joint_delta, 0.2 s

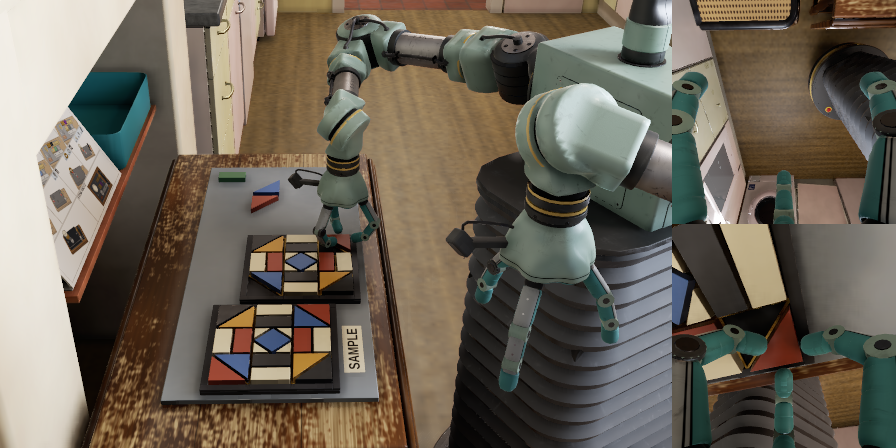R joints 67 77 -86 133 -135 96 12, 319 -355 777, 0 0 -100, -96 -27 0, 34, tips 0 -25 133, 22 13 133, -22 12 133. L joints 113 49 -90 101 -120 131 -84, 466 275 1052, 0 0 -100, 0 -100 0, 142, tips 0 82 147, 71 -41 147, -71 -41 147. Torso joints 288. Base. Camera 1002 745 1600, -44 -73 -52, -86 51 1

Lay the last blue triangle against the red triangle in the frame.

R505500503502503507498501t500499500i500500500m500500500 B500500500
